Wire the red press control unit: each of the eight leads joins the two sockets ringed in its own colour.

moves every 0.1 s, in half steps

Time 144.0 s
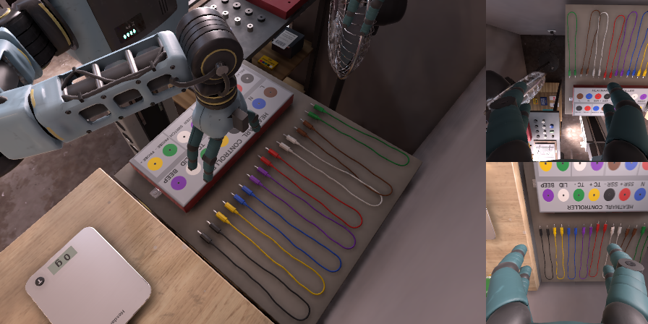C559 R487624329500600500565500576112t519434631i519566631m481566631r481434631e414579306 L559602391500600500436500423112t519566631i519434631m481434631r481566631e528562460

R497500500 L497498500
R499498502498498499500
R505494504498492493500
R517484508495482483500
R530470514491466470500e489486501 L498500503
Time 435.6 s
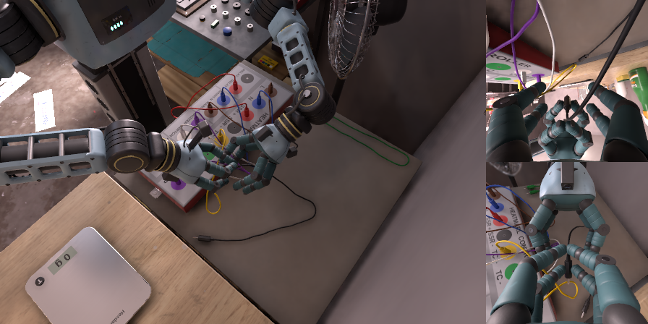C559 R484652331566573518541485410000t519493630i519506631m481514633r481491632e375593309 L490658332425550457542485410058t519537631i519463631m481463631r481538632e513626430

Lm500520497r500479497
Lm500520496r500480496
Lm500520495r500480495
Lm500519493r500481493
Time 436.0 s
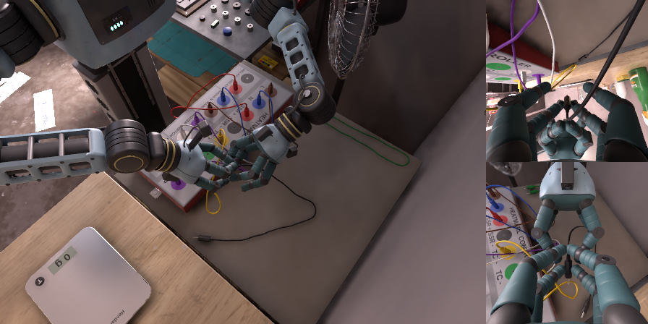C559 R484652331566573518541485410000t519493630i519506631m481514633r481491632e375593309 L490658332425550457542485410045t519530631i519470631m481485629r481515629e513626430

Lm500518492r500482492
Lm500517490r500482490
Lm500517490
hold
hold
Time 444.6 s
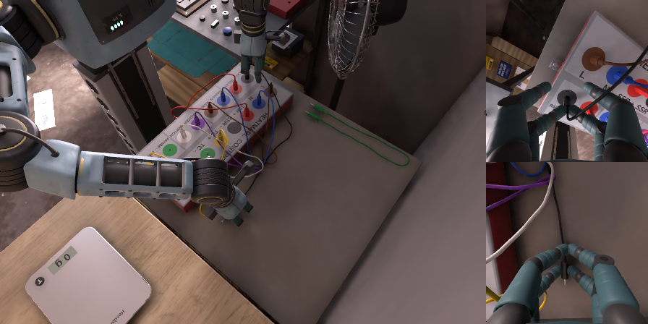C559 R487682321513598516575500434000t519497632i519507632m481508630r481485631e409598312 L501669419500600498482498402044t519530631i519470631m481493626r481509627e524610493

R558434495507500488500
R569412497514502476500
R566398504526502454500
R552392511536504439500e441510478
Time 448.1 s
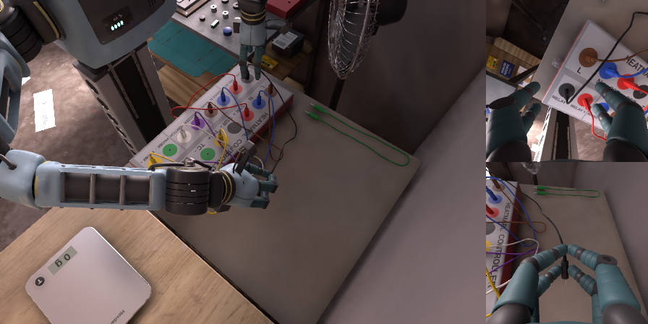C559 R505654324556573539569485430000t519495630i519508631m481509631r481484631e398600309 L501659419500600498482498402081t519549632i519452632m481451631r481550631e524608493

L507374472497492510500e515458471
L517392444493484522500m500499500
L528430407487472536500
R500500500 L537468381481464546500
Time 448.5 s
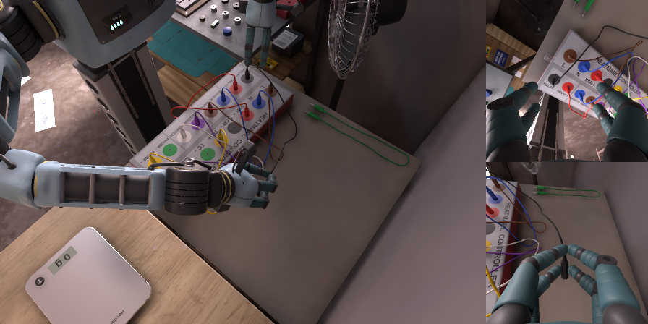C559 R505654323556573539569485430000t519495630i519508631m481509631r481484631e398600309 L504642409487599492493491401084t519551631i519450631m481450631r481550631e527602488

L539496365477460551500
L541512359474458551500
L540518358474458551500
L540522358474456551500
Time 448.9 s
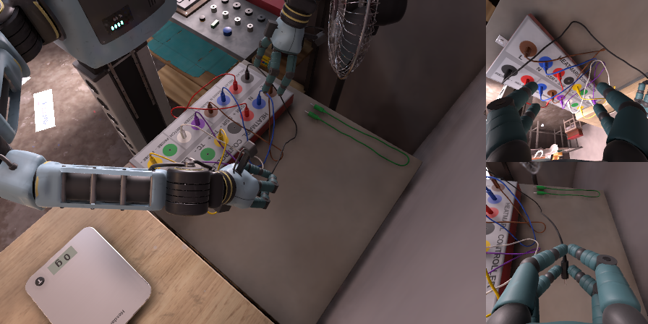C559 R505654323556573539569485430000t519495630i519508631m481509631r481484631e399600309 L510644385463589474520481404085t519551631i519450631m481450631r481550631e529608476

Ri500497498 L537524358474456551500
L535524357474456551500
L531526356474456551500
Rt500501499 L527528355476456550500
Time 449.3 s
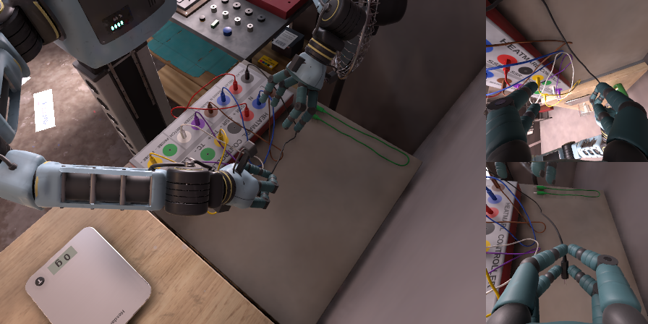C559 R505654323556573539569485430000t519495630i519508630m481509631r481484631e398600309 L516647361447570453548479415085t519551631i519450631m481450631r481550631e528615463

L519532354477458548500
L510534357478462544500
L491540380485472532500
L474540410491482518500
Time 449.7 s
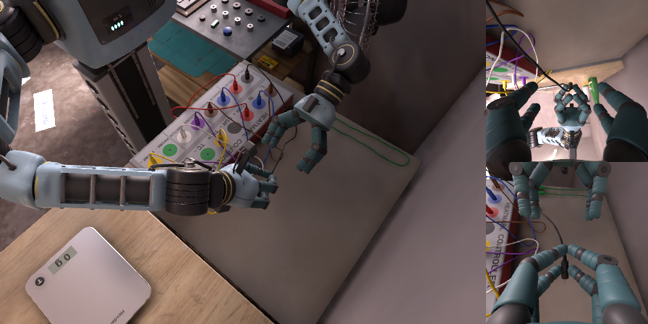C559 R505654323556573539569485430000t519494630i519508630m481509631r481484631e398600309 L517652338443552436567485427085t519551631i519450631m481450631r481550631e523623447

L473530448
R498498503
Ri500496499
Rt500502499
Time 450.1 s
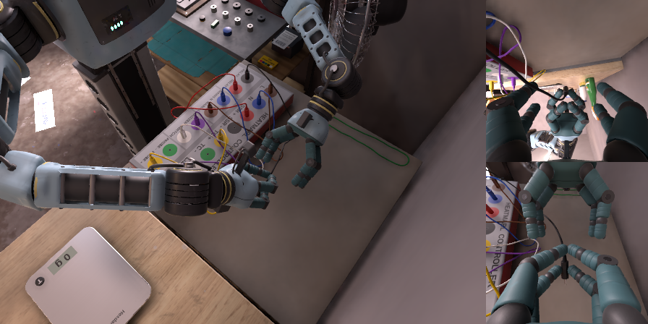C559 R504654323556573539569485430000t519494630i519508630m481509631r481484631e398600309 L514655333443550434569485429085t519551631i519450631m481450631r481550631e520625442

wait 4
L499498504
hold
hold
hold
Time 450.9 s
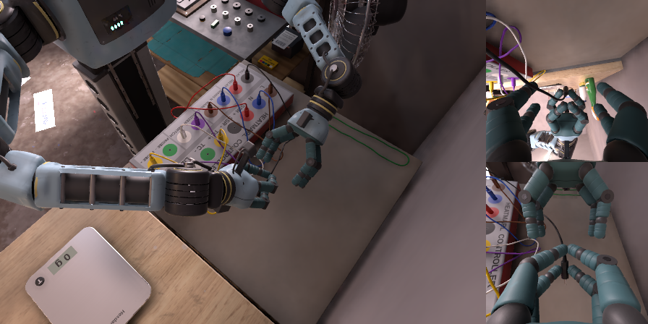C559 R505654323556573539569485430000t519494630i519508630m481509631r481484631e398600309 L515655333444550434569485430085t519551631i519450631m481450631r481550631e520625442

L480514487t500494500i500505500m500506500r500494500
L464528471t500496500
L458532466t500483500i500525499m500525499r500475499
L464526471t500495500i500504500m500505500r500495500
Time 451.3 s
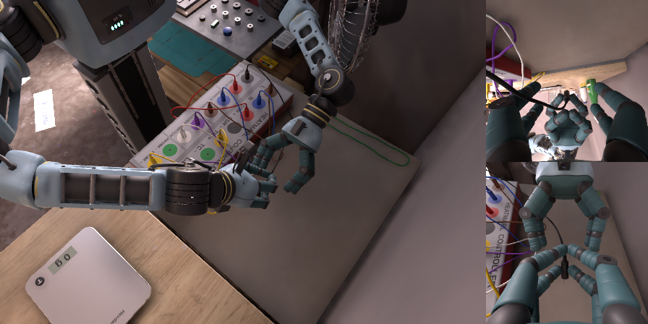C559 R505654323556573539569485430000t519494630i519508630m481509631r481484631e398600309 L511659329444550434569485429070t519544631i519458632m481458631r481542631e518627439

L478516485t500496500i500503500m500503500r500497500
Lm500496500
hold
hold
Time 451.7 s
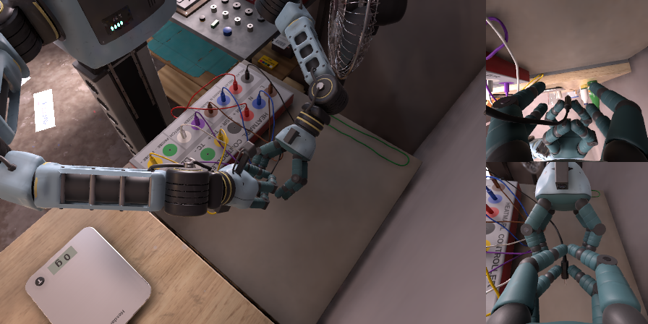C559 R505654323556573539569485430000t519494630i519508630m481509631r481484631e398600309 L508661327444550434569485429062t519540631i519461632m481461631r481538631e516628437

L499498502
hold
hold
Lt500490500i500509500m500516500r500484500
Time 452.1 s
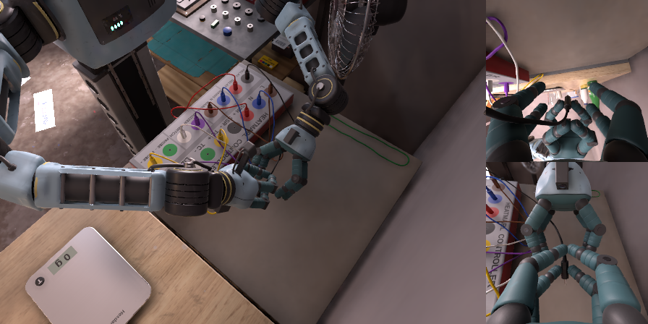C559 R505654323556573539569485430000t519494630i519508630m481509631r481484631e398600309 L508661327444550434569485429062t519540631i519461632m481461631r481538631e516628437

Lm500514501
Lm500520497r500480497
Lm500520495r500480495
Lm500520494r500481494
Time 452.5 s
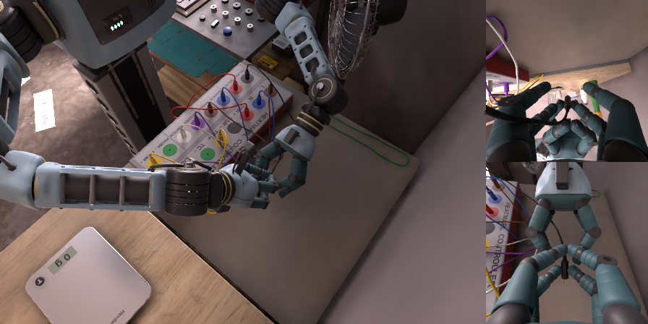C559 R505654323556573539569485430000t519494630i519508630m481509631r481484631e398600309 L508661327444550434569485429045t519530631i519469632m481481630r481518629e516628437

Lm500519492r500481492
Lm500518491r500482491
Lm500517490r500483490
Lm500517490r500483490
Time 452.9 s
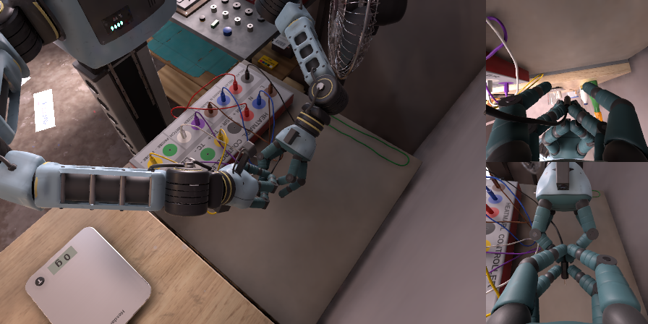C559 R505654323556573539570485430000t519494630i519507630m481508631r481484631e398600309 L508661327444550434569485430044t519530631i519470632m481492626r481509627e516627437

hold
Ri500498498
hold
Rt500502499i500498499
hold
R494492498t500499500i500499500m500496499
R485480493t500493501i500506501m500501499r500502499
R474464484499504504500t500486501i500513501m500507500r500499500
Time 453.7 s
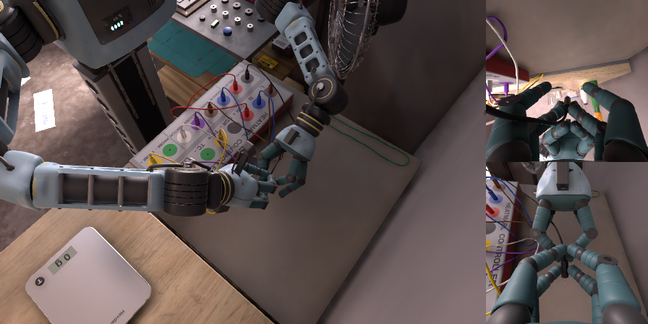C559 R504654323556573539569485430000t519493630i519508630m481508631r481484631e397600309 L508661327444550434569485430044t519530631i519470632m481492626r481509626e516627437

R467448481500514510500t500486501i500513501m500509500
R472446488502532527500t500492501 L487494513502504494500
R489454501501560547500t500498500i500503500 L468486531507514482500
R507466516500582567500r500499500 L439474554511526468500
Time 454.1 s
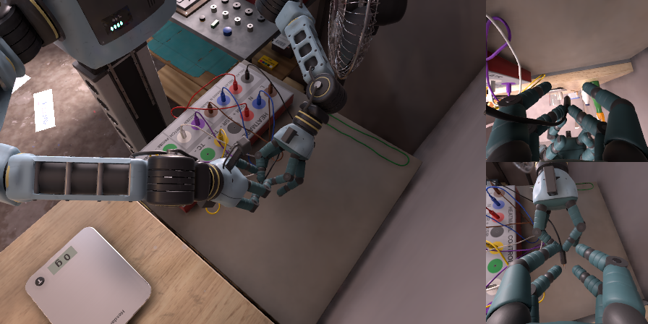C559 R499646320552580532559493420025t519480631i519520631m481516631r481484631e395593308 L506660328444553436567484428044t519530631i519470632m481492626r481509626e517627438

R520476523499598578500t500501500i500499500 L415464578516540454500
R524482522498604583500t500501500i500498500e638420562 L402454593519548444500
R522486520497608584500t500502500 L404450600523554436500
R518486519502608584500 L420446600524558435500
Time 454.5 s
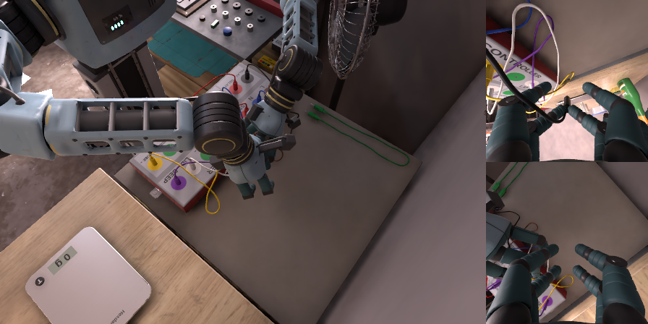C559 R502643322521597510505509401022t519481631i519519631m481517631r481483631e414579317 L492654342449574455542476413044t519530631i519470632m481492626r481509626e523618443

R513488518513608580500i500499500 L443444597525558433500
R508490519533606570500 L469440593527560432500
R504490521554606554500i500499500 L490438589527558432500
R495492522570606538500t500501500i500499500 L505442586527560432500
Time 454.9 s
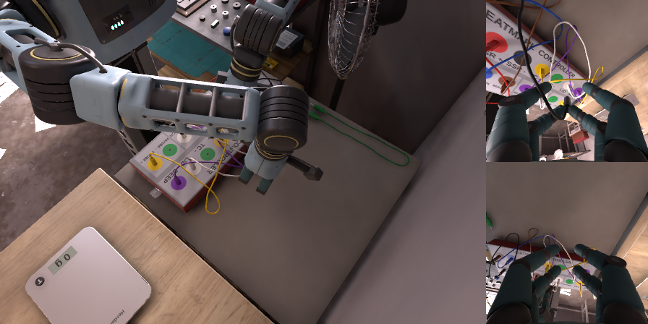C559 R504641325488597523443512419020t519482631i519518631m481517631r481483631e435585331 L485646358472594480502480402044t519530631i519470632m481492626r481509626e525603441

R488496521577606528500 L514454585527558432500
R484498523581606524500 L514490572525552440500
R482498526582606522500 L510540552517536457500
R482496529579600520500e379534401 L506584528512522476500e497508495
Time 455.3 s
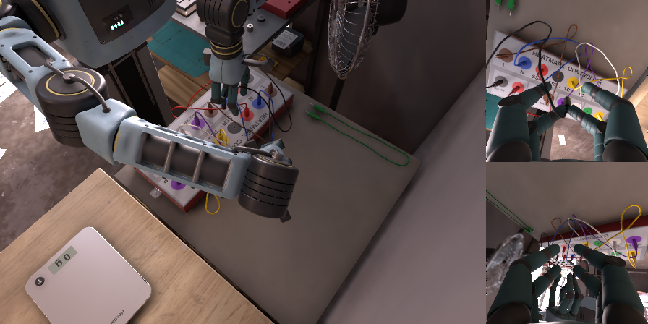C559 R503640330502575566406524476018t519483631i519517631m481517631r481483631e432594326 L488643371502600497469498405044t519530631i519470632m481492626r481509626e524594439

R483494527570588518500 L502610514e499534494
R487492526554566513500 L502606510e500542500
R492494517532540508500 L507584513
L512556517
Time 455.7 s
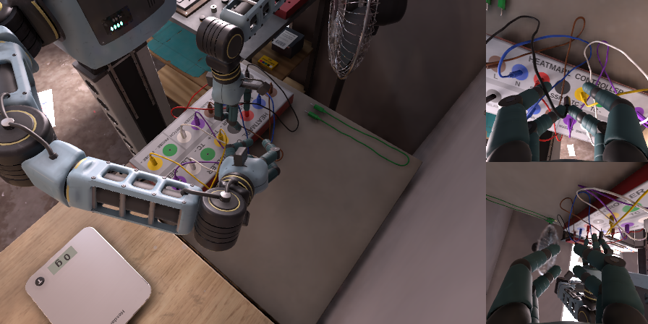C559 R501639334528552581404515523018t519483631i519517631m481517631r481483631e414598314 L489660372506600500465502406044t519530631i519470632m481492626r481509626e524600439

L513530518498500499500
L513512516
hold
R498498503 L502498504
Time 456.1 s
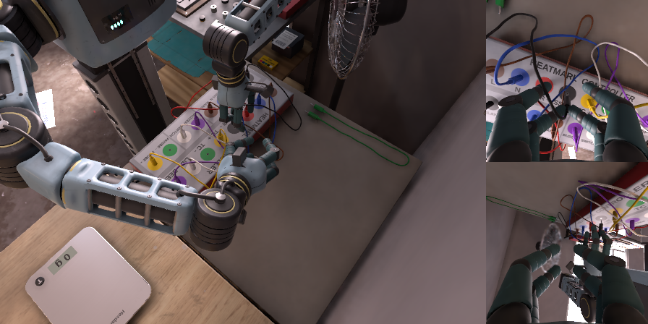C559 R502639334530550581404514526018t519483631i519517631m481517631r481483631e413598313 L491664374507600499465502406044t519530631i519470632m481492626r481509626e525602441

hold
hold
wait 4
R499500504
hold
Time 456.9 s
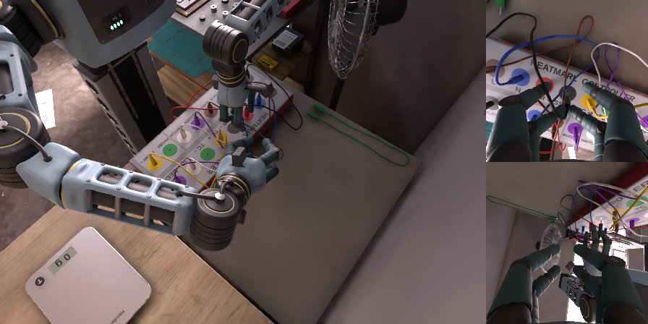C559 R501639334530550581405515526018t519483631i519517631m481517631r481483631e413598313 L491664374507600499465502406044t519530631i519470632m481492626r481509626e525602441

hold
L500502503
L502506501497500500500
L502508501
L502510501
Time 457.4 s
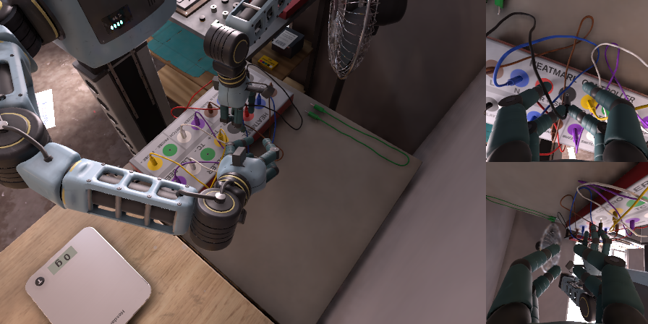C559 R501639334530550581404515526018t519483631i519517631m481517631r481483631e413598313 L492664374507600498465501406044t519530631i519470632m481492626r481509626e526602442

L500510503
L500510503
L499506502
hold
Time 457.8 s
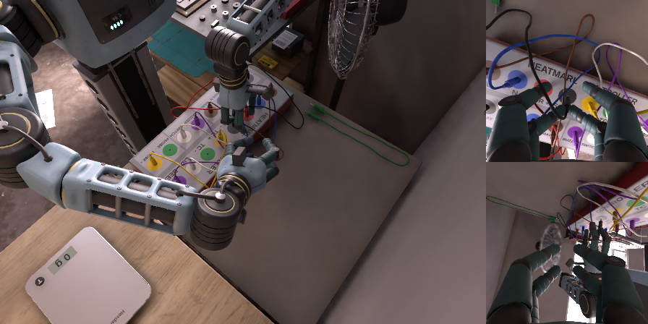C559 R501639334530550581405515526018t519483631i519517631m481517631r481483631e413598313 L492666374507600498465501406044t519530631i519470632m481492626r481509626e526603442

hold
hold
L500506503
L500514503
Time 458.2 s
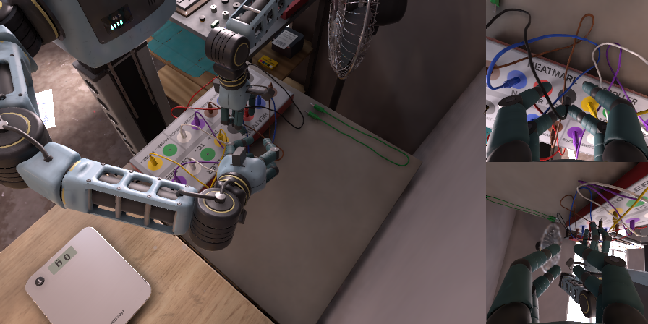C559 R501639334530550581405515526018t519483631i519517631m481517631r481483631e413598313 L492666374507600498465500406044t519530631i519470632m481492626r481509626e526603442

L500520503
L499524502
L499524502
L500526503
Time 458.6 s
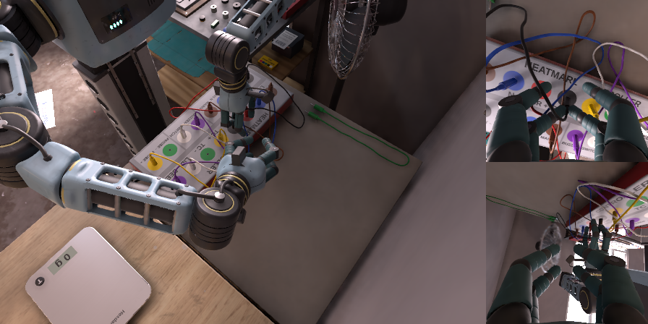C559 R501639334530550581405515526018t519483631i519517631m481517631r481483631e413598313 L492669374507600498465500406044t519530631i519470632m481492625r481509626e525604442

L500522503
L500516503
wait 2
L500508503
L500502503
L500496503
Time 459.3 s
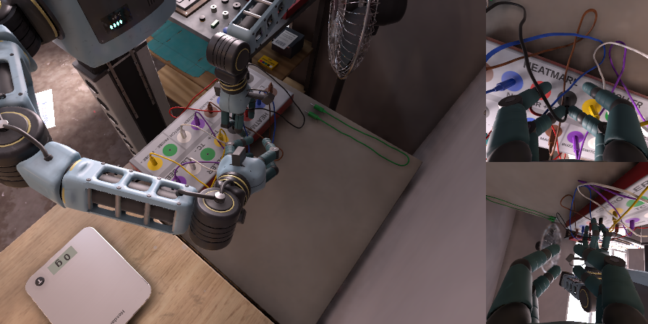C559 R501639334530550581405515526018t519483631i519517631m481517631r481483631e413598314 L492670374506600498465500406044t519530631i519470632m481492625r481508625e525605442

L500494503
hold
hold
hold
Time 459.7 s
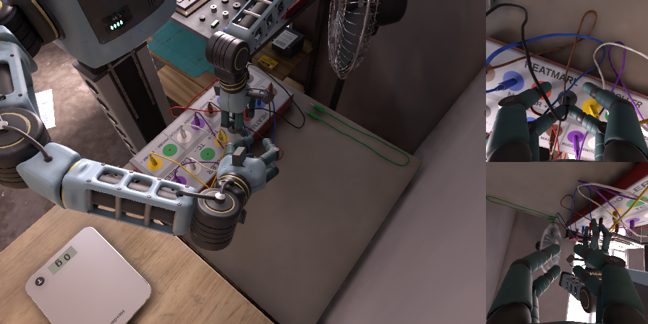C559 R501639334530550581405515526018t519483631i519517631m481517631r481483631e413598313 L492669374507600498465501406044t519530631i519470632m481492626r481509626e525604442

Lm500498499r500500498
Lm500489500r500510499
Lm500484504r500515503
Lm500480505r500519505
Lm500480504r500520504
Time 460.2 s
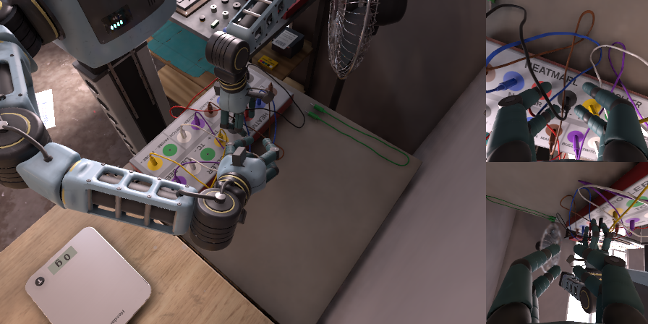C559 R501639334530550581405515526018t519483631i519517631m481517631r481483631e413598313 L492669374507600498465501406044t519530631i519470632m481482627r481519627e525604442

Lm500479502r500520502
Lm500479501r500520501
hold
Lm500490500r500509500
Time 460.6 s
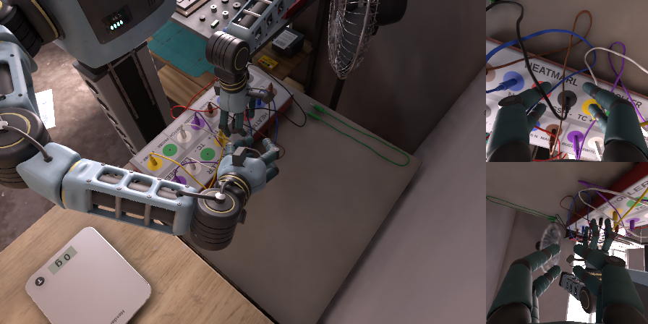C559 R501639334530550581405515526018t519483631i519517631m481517631r481483631e413598313 L492669374507600498465501406044t519530631i519470632m481457631r481544631e525604442

Lm500494500r500505500
hold
hold
hold
L500470503t500513500i500487499m500505500r500495500
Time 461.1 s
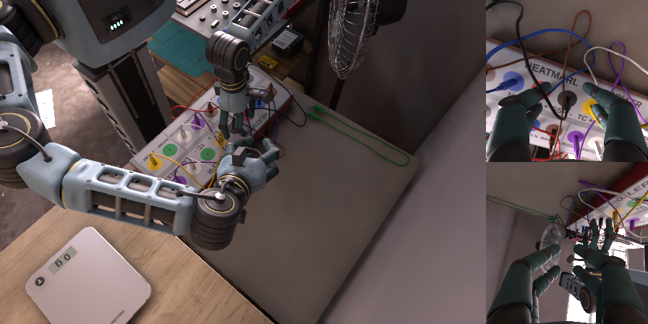C559 R501639334530550581405515526018t519483631i519517631m481517631r481483631e413598313 L492669374507600498465501406044t519530631i519470632m481453631r481548631e525604442

L500436503
L499394502m500505500
L503370505i500495500
R498498503 L531380512498504499500m500500499
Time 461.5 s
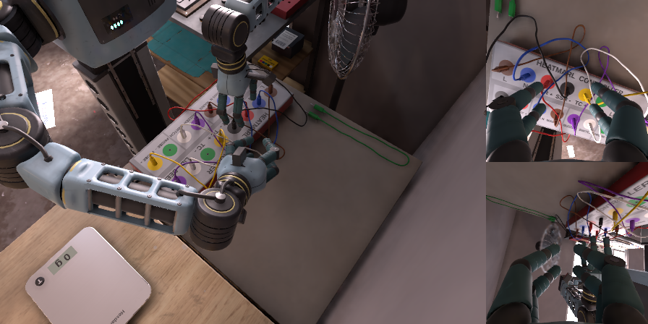C559 R501639334530550581404515526018t519483631i519517631m481517631r481483631e413598313 L492655374507600498465500406068t519542631i519458631m481459631r481544631e526598442

L567410523498508496500m500499500
L603462534497512495500m500498500
L626506542498514493500
L639538544496516492500
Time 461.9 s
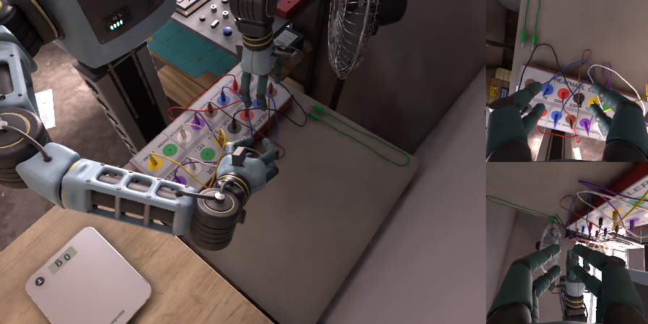C559 R501639334530550581405515526018t519483631i519517631m481517631r481483631e413598313 L509646379509599495459499409070t519543631i519457631m481457631r481544631e529594453

L640550546496516492500
L640556546496516492500
L637556546495516491500
L639556544496516489500
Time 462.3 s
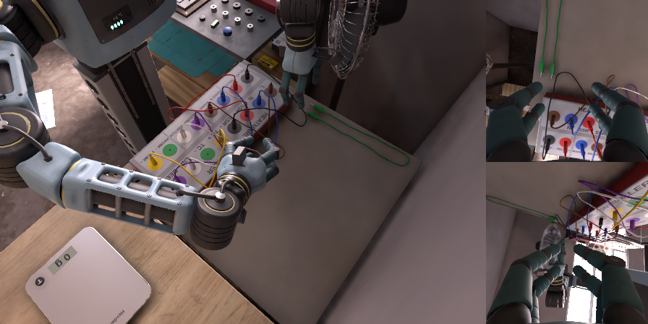C559 R501639334530550581405515526018t519483631i519517631m481517631r481483631e413598313 L530654386512599492452499413070t519543631i519457631m481457631r481544631e530598467

L637556543496516489500
L624550540498516490500
L605542535496514492500
L568526524
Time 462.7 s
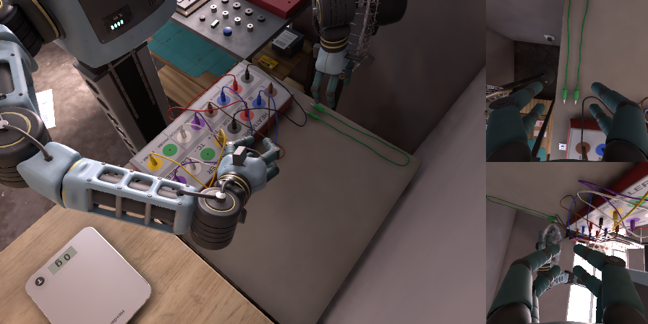C559 R502639334530550581405515526018t519483631i519517631m481517631r481483631e413598313 L553663393516598489443500418070t519543631i519457631m481457631r481544631e530601474

hold
L509504505
hold
hold
hold
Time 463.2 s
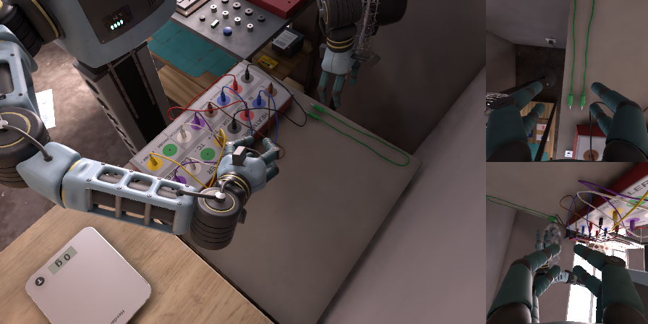C559 R502639334530550581404515526018t519483631i519517631m481517631r481483631e413598313 L556664394517598488442500418070t519543631i519457631m481457631r481544631e530602475

hold
hold
L496498499
hold
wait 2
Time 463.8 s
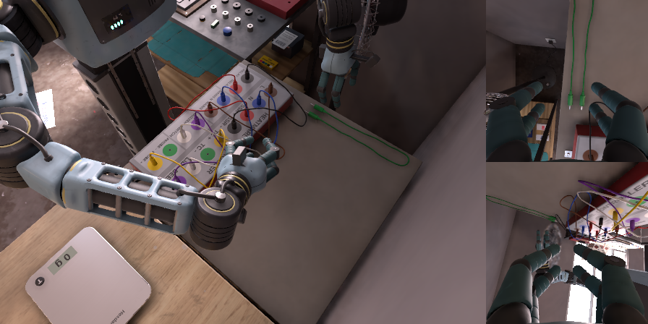C559 R502639334530550581404515526018t519483631i519517631m481517631r481483631e413598313 L555664394517598488442500418070t519543631i519457631m481457631r481544631e530602475

hold
L498508499t500488500i500512500m500512500r500487500
L497518498e502502488
L497530495500502500500t500488500i500512500m500512500r500488500e500506490
L495534493t500488500i500512500m500512500r500488500e500508490
